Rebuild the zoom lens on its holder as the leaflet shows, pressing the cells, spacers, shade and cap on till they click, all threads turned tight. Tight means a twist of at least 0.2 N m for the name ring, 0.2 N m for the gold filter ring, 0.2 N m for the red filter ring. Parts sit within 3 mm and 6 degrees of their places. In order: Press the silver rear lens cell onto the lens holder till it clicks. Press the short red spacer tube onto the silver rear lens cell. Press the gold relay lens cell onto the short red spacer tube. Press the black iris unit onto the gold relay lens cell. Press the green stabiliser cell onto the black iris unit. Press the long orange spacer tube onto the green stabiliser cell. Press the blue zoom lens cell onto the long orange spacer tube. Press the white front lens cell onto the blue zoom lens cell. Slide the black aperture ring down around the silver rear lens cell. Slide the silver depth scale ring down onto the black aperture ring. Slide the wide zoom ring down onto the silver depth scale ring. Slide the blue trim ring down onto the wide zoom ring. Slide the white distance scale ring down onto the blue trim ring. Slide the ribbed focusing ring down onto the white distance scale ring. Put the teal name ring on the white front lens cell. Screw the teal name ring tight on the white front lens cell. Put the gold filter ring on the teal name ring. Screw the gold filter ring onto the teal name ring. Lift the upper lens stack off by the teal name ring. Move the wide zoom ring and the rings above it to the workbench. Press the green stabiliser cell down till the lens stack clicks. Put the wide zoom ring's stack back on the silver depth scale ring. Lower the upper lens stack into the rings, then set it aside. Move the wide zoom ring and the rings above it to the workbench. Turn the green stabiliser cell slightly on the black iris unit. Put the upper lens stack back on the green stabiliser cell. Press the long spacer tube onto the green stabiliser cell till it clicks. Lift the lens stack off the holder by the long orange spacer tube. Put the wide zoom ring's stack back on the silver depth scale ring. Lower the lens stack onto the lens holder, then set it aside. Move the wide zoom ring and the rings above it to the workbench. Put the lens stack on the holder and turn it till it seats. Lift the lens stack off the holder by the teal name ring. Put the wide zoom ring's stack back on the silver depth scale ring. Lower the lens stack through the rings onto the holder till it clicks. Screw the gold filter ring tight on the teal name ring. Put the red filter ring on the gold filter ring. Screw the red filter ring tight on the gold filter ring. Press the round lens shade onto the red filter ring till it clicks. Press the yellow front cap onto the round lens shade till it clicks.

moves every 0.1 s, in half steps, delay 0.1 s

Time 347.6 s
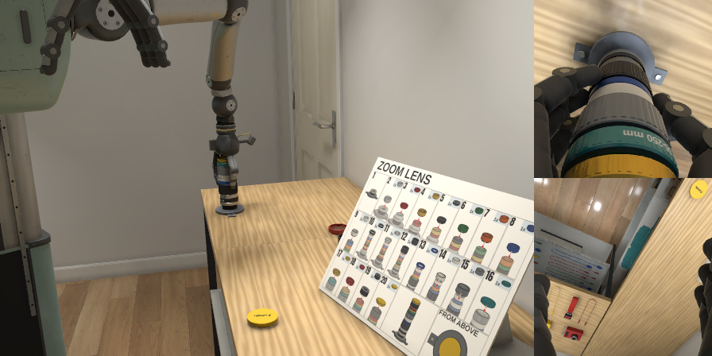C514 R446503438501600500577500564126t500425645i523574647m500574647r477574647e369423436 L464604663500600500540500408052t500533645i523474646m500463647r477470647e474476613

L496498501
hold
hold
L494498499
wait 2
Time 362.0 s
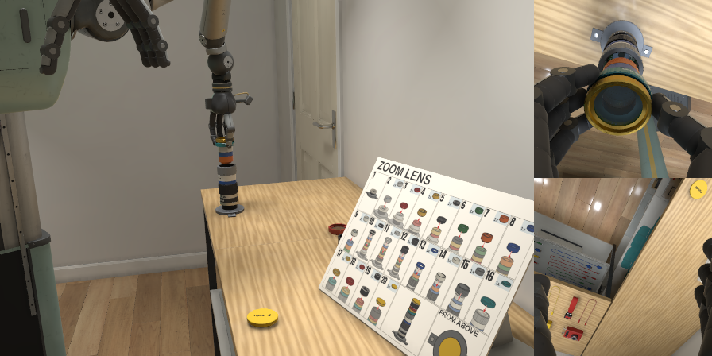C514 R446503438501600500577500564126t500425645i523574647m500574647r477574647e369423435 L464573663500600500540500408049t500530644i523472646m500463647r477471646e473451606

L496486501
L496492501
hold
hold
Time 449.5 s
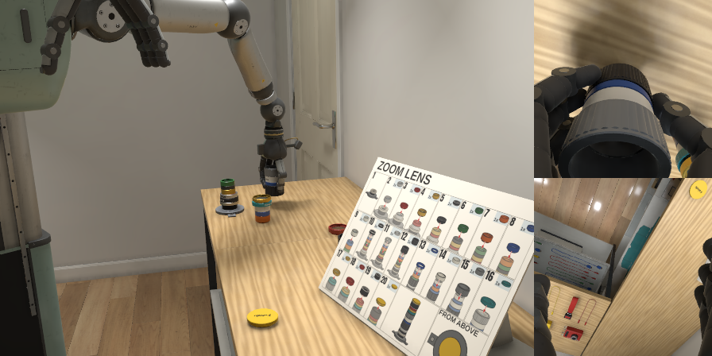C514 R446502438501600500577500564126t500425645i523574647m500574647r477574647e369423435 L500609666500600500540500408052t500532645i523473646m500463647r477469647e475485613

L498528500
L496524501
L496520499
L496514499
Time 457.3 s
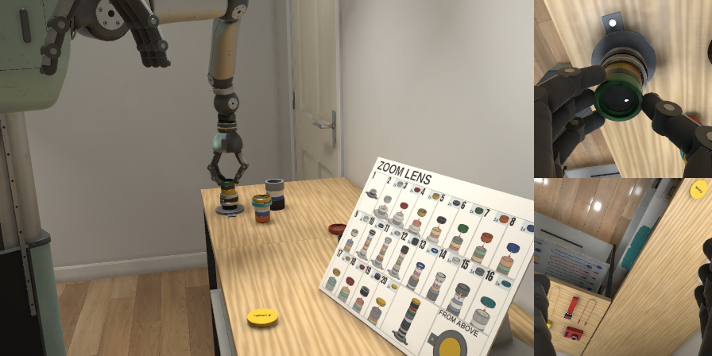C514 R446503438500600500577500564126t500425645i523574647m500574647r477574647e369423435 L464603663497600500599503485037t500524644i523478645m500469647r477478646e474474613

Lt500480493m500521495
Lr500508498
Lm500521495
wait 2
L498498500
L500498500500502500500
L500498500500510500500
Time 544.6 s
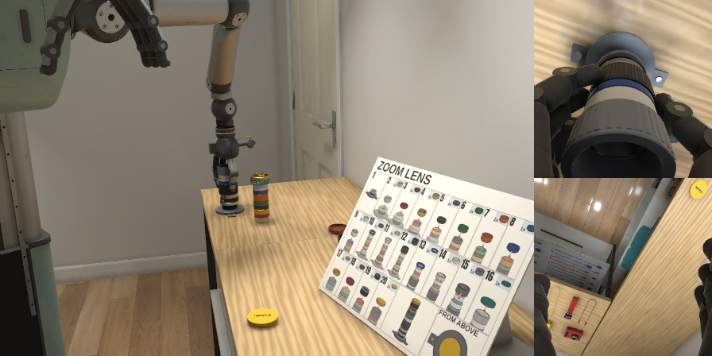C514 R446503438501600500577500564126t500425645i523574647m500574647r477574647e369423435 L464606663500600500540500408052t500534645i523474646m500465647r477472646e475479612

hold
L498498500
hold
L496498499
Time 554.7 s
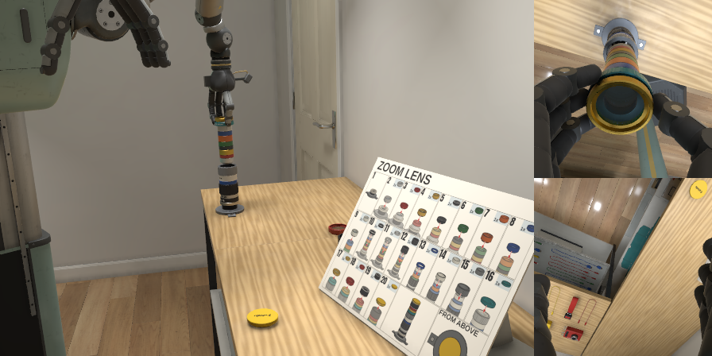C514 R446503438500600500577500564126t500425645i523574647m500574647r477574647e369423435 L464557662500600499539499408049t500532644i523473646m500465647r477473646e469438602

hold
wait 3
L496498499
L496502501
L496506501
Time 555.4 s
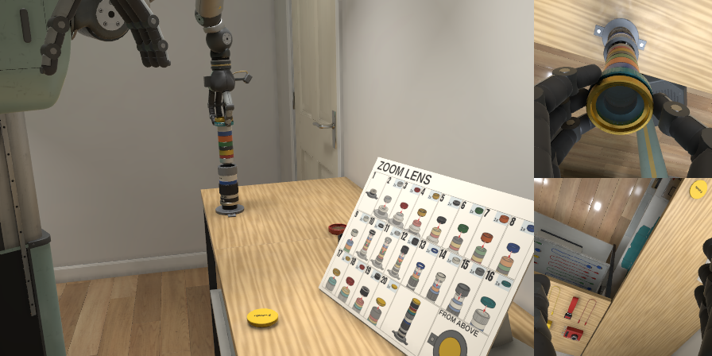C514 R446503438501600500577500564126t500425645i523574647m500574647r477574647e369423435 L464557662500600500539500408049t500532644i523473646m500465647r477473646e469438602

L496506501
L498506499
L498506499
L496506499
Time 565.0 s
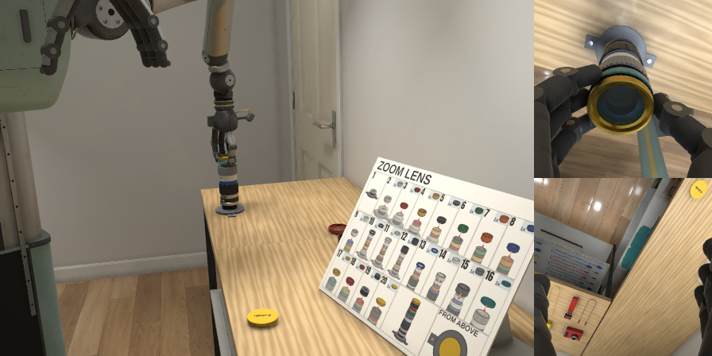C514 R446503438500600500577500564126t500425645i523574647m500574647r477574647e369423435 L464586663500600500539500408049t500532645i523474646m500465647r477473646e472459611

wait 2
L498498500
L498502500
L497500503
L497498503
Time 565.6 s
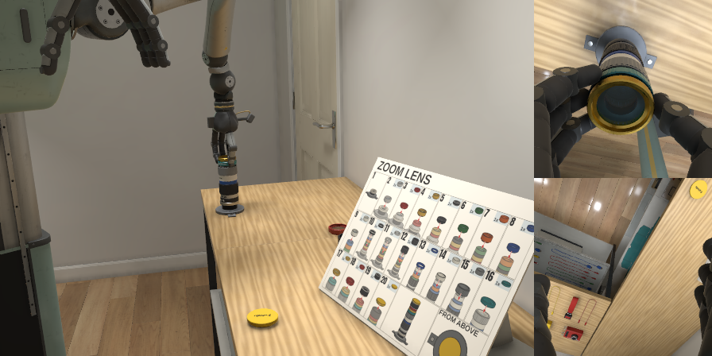C514 R446503438501600500577500564126t500425645i523574647m500574647r477574647e369423435 L464587663500600500539500408049t500532645i523474646m500465647r477473646e472460611

L497496503
L497496505
hold
hold
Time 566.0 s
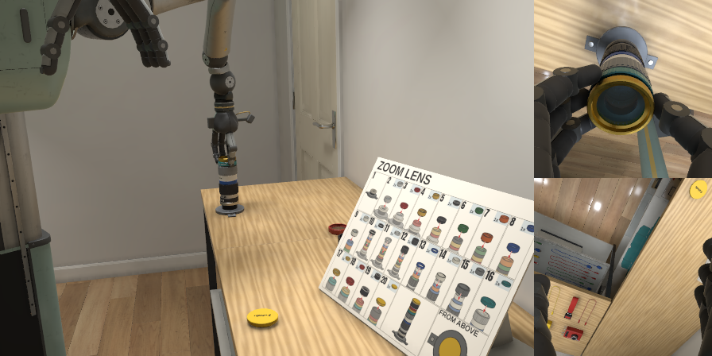C514 R446503438501600500577500564126t500425645i523574647m500574647r477574647e369423435 L464587663500600500539500408049t500532645i523474646m500465647r477473646e472460611

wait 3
L498500499
L498502499
L496502499i500510497r500511497
hold
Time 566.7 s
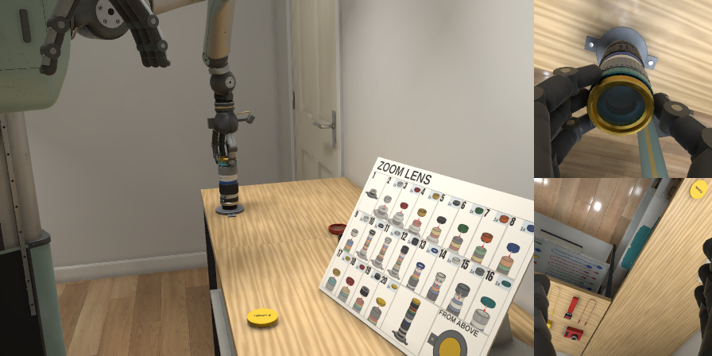C514 R446503438501600500577500564126t500425645i523574647m500574647r477574647e369423435 L464587663500600500539500408049t500532645i523474646m500465647r477473646e473461611

hold
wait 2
L498504499
L498506499
L498506499
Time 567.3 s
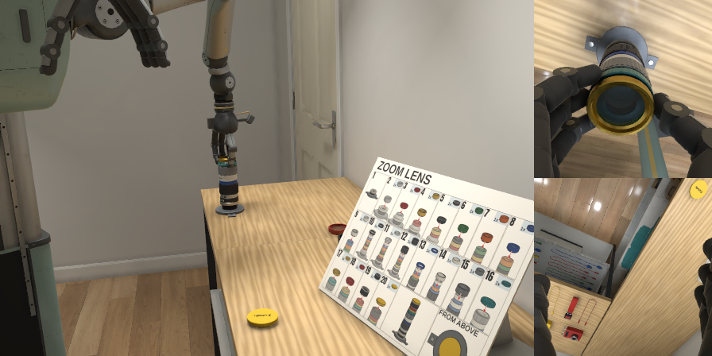C514 R446503438501600500577500564126t500425645i523574647m500574647r477574647e369423435 L464588663500600500539500408049t500532645i523474646m500465647r477473646e473461611

hold
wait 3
L498510499
L496512499
hold
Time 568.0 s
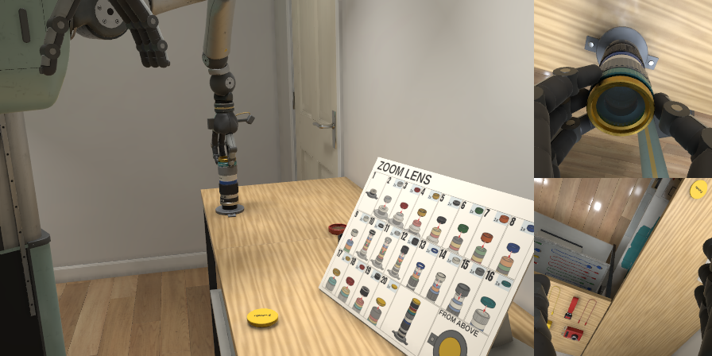C514 R446503438501600500577500564126t500425645i523574647m500574647r477574647e369423436 L464588663500600500539500408049t500532645i523474646m500465647r477473646e473461611

hold
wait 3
L497514497
L497516497
Lt500473491i500511497m500517497
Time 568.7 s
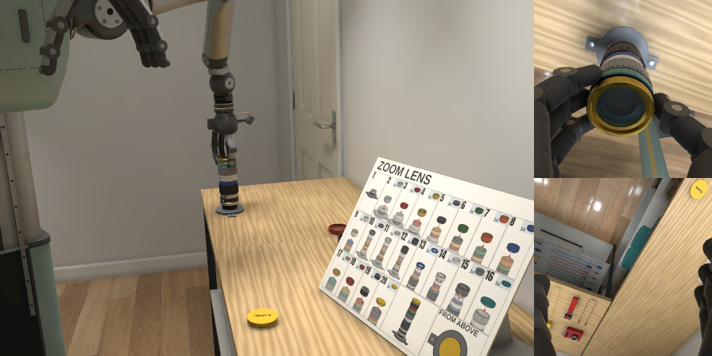C514 R446503438501600500577500564126t500425645i523574647m500574647r477574647e369423436 L464588663500600501539500408049t500532645i523474646m500465647r477473646e473461611

hold
hold
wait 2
L497516497
hold
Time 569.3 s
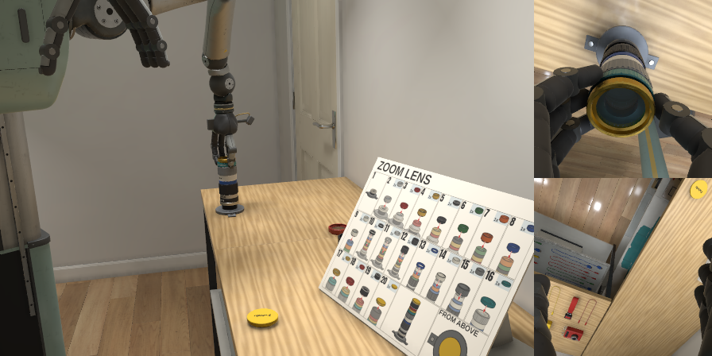C514 R446503438501600500577500564126t500425645i523574647m500574647r477574647e369423436 L464588663500600501539500408049t500532645i523475646m500465646r477473645e473461611

L499516496
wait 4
L497518497
L497520495
hold
L499520494t500472491m500518497r500512498
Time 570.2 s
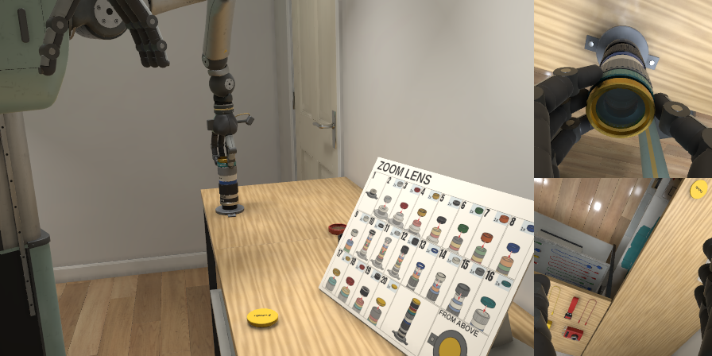C514 R446503437501600500577500564126t500425645i523574647m500574647r477574647e369423436 L464589663500600501539501408049t500532644i523475645m500465646r477473645e473461611

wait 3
L499516494
L499512496
L499510496
L499508496
hold
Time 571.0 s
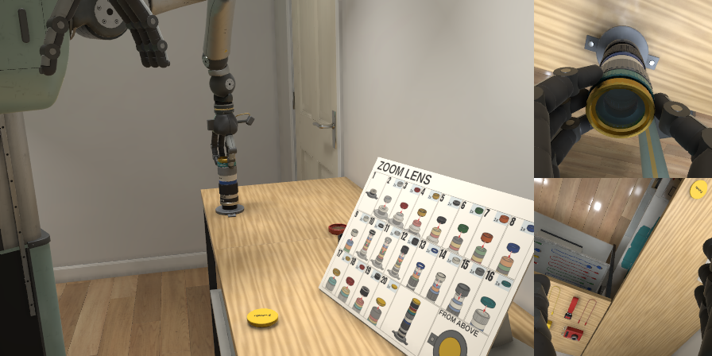C514 R446503438501600500577500564126t500425645i523574647m500574647r477574647e369423436 L464589663500600501539501408049t500532644i523475645m500465647r477473646e473461611

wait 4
L497508495
hold
L497508495498506499500
L497506495498514499500
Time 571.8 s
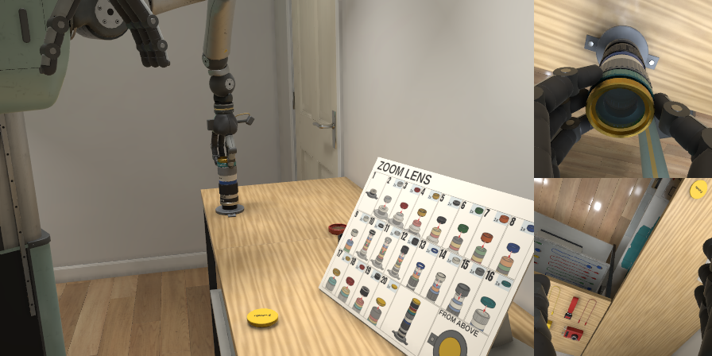C514 R446502438501600500577500564126t500425645i523574647m500574647r477574647e369423436 L464588663500600501539501408049t500532644i523475645m500465647r477473646e473461611

L497506495498516500500
L497508497498514500500
L497508497498510499500
hold
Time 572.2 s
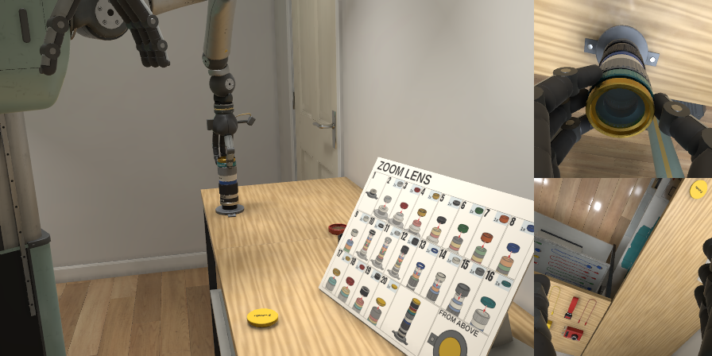C514 R446503438501600500577500564126t500425645i523574647m500574647r477574647e369423436 L464588663500600501529501404049t500532644i523475646m500465647r477473646e473461611

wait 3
L497506497
hold
L497506497498506500500
L497506497498514500500
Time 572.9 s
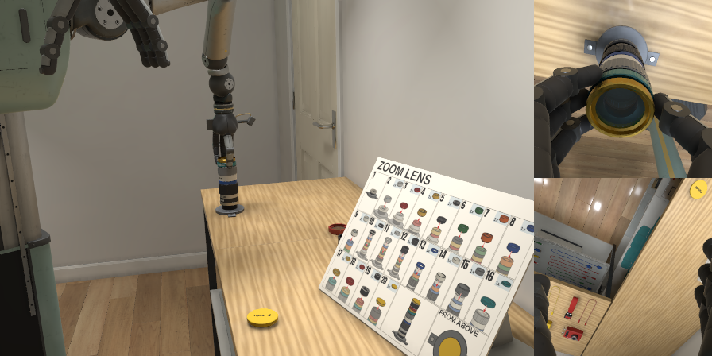C514 R446503438501600500577500564126t500425645i523574647m500574647r477574647e369423436 L464588663500600501528501404049t500532644i523475646m500465647r477473646e473461611

L497506497498516500500
L497506497498516499500
L497506497498510499500
hold
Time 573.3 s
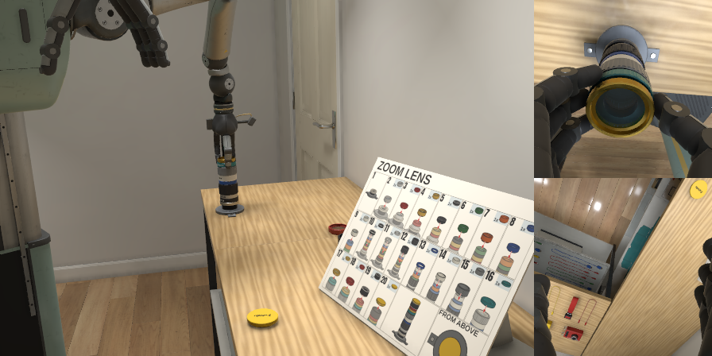C514 R446503438501600500577500564126t500425645i523574647m500574647r477574647e369423436 L464588663500600501517501402049t500532644i523475646m500465647r477473646e474461610

hold
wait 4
L499506496498494500500
L499506496498488500500
L499506496498484499500
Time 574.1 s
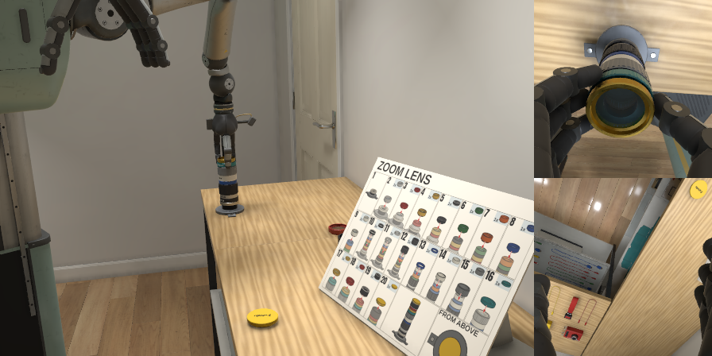C514 R446503438501600500577500564126t500425645i523574647m500574647r477574647e369423436 L464588663500600501518501402049t500532644i523475646m500465647r477473646e474461610

L497506497498484499500
Lt500474491
hold
hold
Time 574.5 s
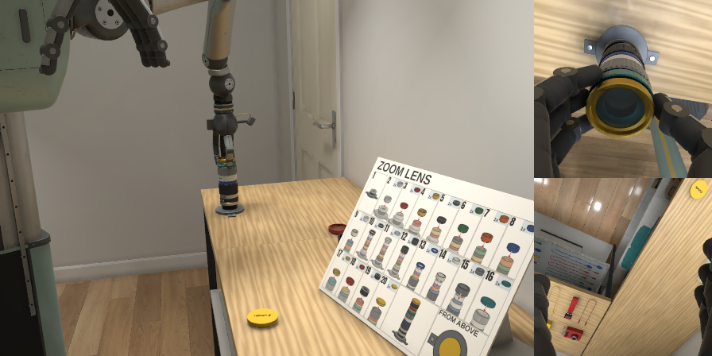C514 R446502438501600500577500564126t500425645i523574647m500574647r477574647e369423436 L464588663500600501527501404049t500532644i523475646m500465647r477473646e473461611

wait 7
L497508495498498499500
L499508494498492499500
L499506496498486500500
L499508496498484500500
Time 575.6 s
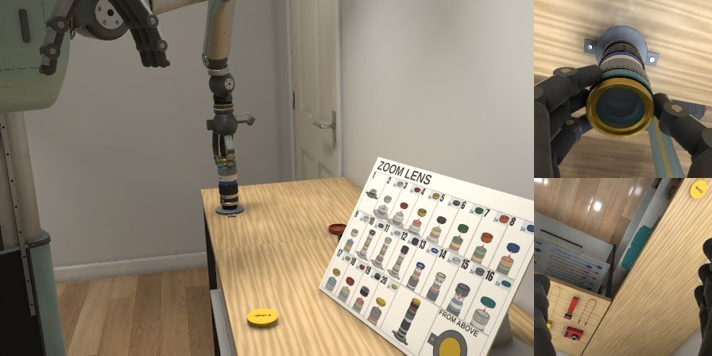C514 R446503438501600500577500564126t500425645i523574647m500574647r477574647e369423436 L464588662500600501531501405049t500532644i523475646m500465647r477473646e473461611

L497508495498484499500
L497506495
hold
hold
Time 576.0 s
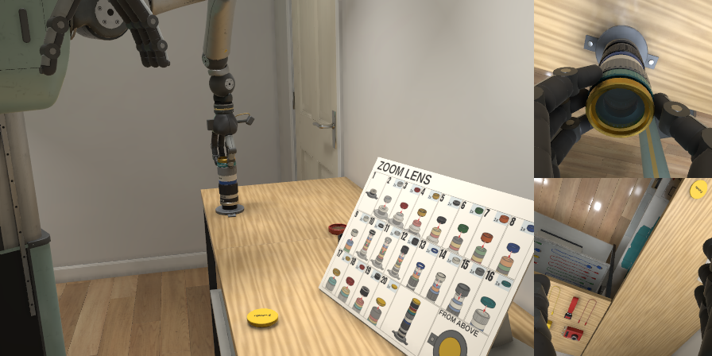C514 R446503438501600500577500564126t500425645i523574647m500574647r477574647e369423436 L464588663500600501539501408049t500532644i523475646m500465647r477473646e473461611

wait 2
L499508496
L500508498
L499506496498504499500
L499506496498510499500
L500508498498512500500
L499508496498512500500
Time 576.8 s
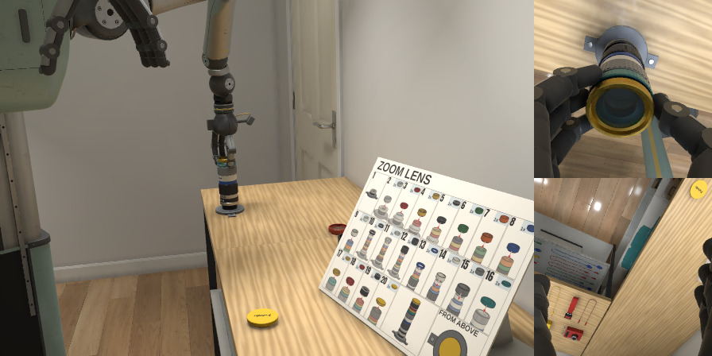C514 R446503438501600500577500564126t500425645i523574647m500574647r477574647e369423436 L464588663500600501536501407049t500532644i523475646m500465647r477473646e473461611

L499506496498514499500
L499506496498514499500t500473491r500513496
hold
hold
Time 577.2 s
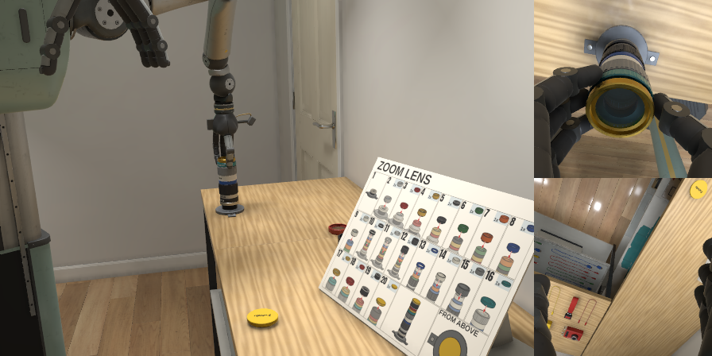C514 R446503438501600500577500564126t500425645i523574647m500574647r477574647e369423436 L464588663500600501528501404049t500532644i523475646m500465647r477473646e473461610

L500506498498502499500
hold
hold
hold
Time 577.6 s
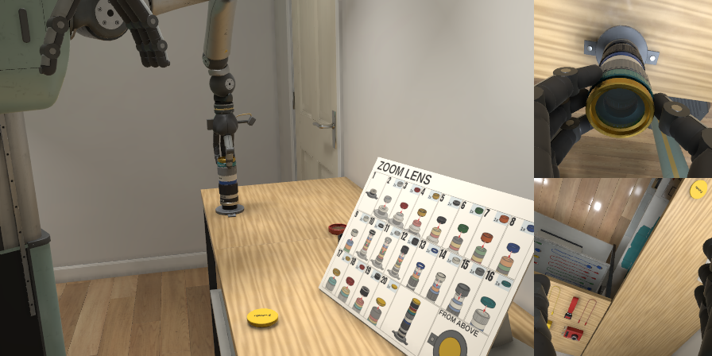C514 R446503438501600500577500564126t500425645i523574647m500574647r477574647e369423436 L464588663500600501525501403049t500532644i523475646m500465647r477473646e473461610

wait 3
L499508496
hold
L499506496498506499500
L497506497498512499500
L497508497498514500500
L499508496498514500500
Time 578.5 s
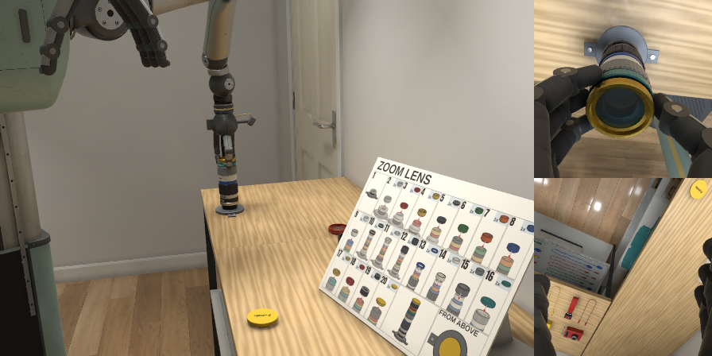C514 R446503438501600500577500564126t500425645i523574647m500574647r477574647e369423436 L464588663500600501520501402049t500532644i523475646m500465647r477473645e474462610

L499506496498514499500
L499506496498512499500
L497508497498508500500
hold
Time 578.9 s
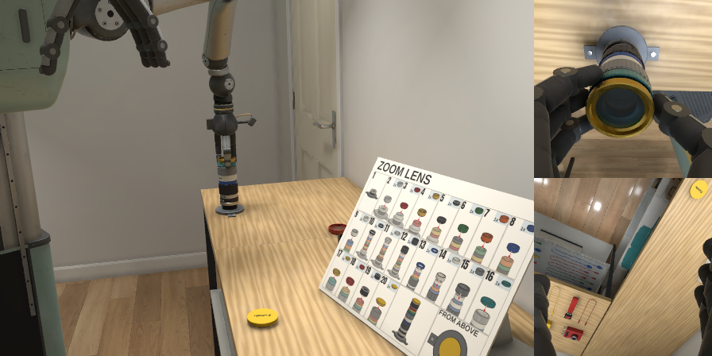C514 R446503438501600500577500564126t500425645i523574647m500574647r477574647e369423436 L464588663500600501512501401049t500532644i523475646m500465647r477473645e474462610

L499506496
hold
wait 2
L500506498498500499500
L500506498498494499500
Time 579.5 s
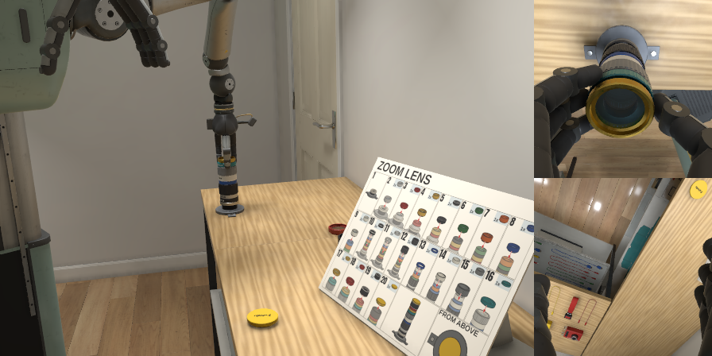C514 R446503438501600500577500564126t500425645i523574647m500574647r477574647e369423436 L464588662500600501511501401049t500532644i523475646m500465647r477473645e474462610

L500506498498490499500
L500506498498488499500
L500506498498486500500
L500506498498486500500
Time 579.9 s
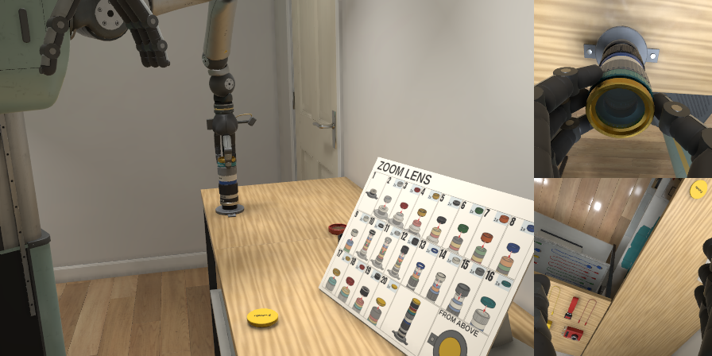C514 R446503438501600500577500564126t500425645i523574647m500574647r477574647e369423436 L464588663500600501518501402049t500532644i523475646m500465647r477473645e474462610

L499506496498488499500
L499506496498492499500
hold
hold
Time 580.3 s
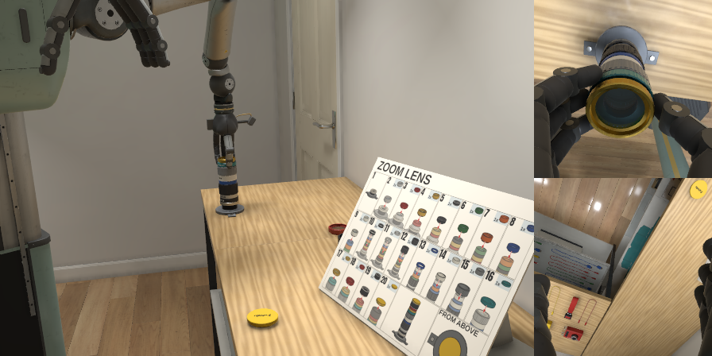C514 R446503438501600500577500564126t500425645i523574647m500574647r477574647e369423436 L464588663500600501525501403049t500532644i523475646m500465647r477473645e474462610

hold
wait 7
L500508498498494500500
L500508498498488500500
L500506498498486499500
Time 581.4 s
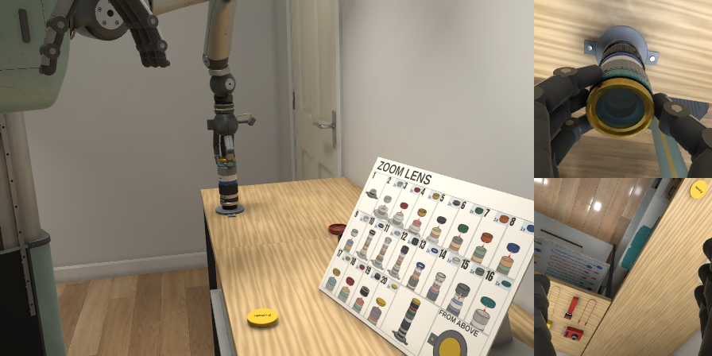C514 R446503438501600500577500564126t500425645i523574647m500574647r477574647e369423436 L464588663500600501528501404049t500532644i523475645m500465647r477473645e474462610

L500506498498486499500
L500508498498486499500
L499508496498486499500
hold
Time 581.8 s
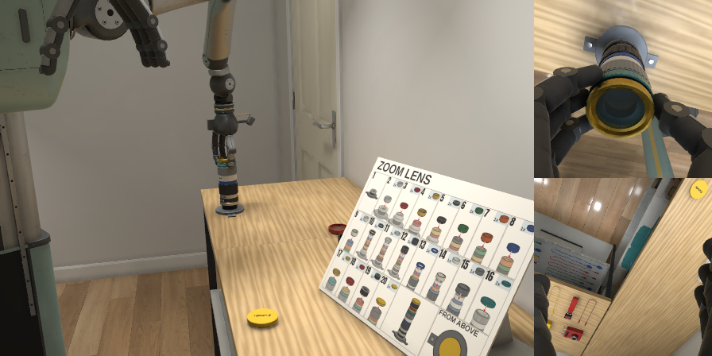C514 R446503438501600500577500564126t500425645i523574647m500574647r477574647e369423436 L464588663500600501536500407049t500532644i523475645m500465647r477473645e473462611

hold
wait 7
L500506498
L500506498498498500500
L500506498498494500500
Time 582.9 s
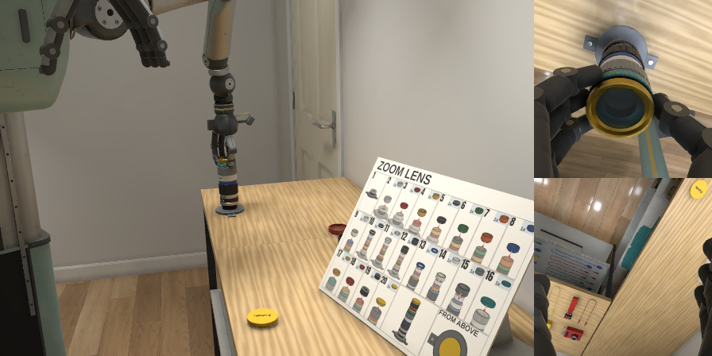C514 R446503438501600500577500564126t500425645i523574647m500574647r477574647e369423436 L464588663500600501539500408049t500532644i523475645m500465647r477473645e473461611

L500506498500490498500
L500506498500486498500e494502508
L500506498498486499500
L500506498498486499500
